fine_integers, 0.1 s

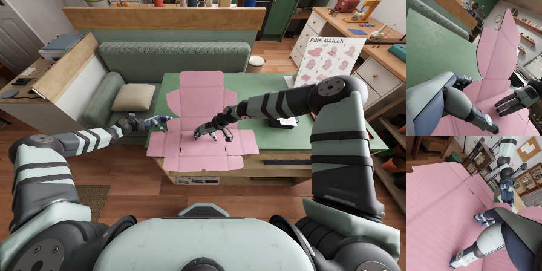R 475 -12 864, 1 0 -100, 8 100 0, 81, tips 13 -10 103, 18 87 105, 4 90 104, -11 90 102. L 526 168 910, -31 -94 -12, -92 27 27, 81, tips 13 11 103, 18 -88 105, 3 -89 106, -11 -90 102. Base. Head 0 57. Camera 124 1 1442, 54 0 -84, 0 -100 0
47478,-1227,86356,1177,31334,2,8060,1306,-1030,10331,1815,8740,10485,417,8982,10419,-1052,8992,10217,52634,16768,91032,12027,-12599,7241,8060,1263,1076,10316,1777,-8809,10459,312,-8936,10551,-1119,-8985,10203,0,0,0,-16,9992

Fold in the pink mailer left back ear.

47366,-1563,84961,1252,31395,-267,8024,1304,-1056,10370,1789,8844,10509,309,8965,10521,-1056,8988,10219,52156,18028,90293,13436,-13543,7382,8060,1262,1030,10331,1781,-8889,10463,330,-8886,10540,-1103,-9006,10189,0,4,3,-16,9984
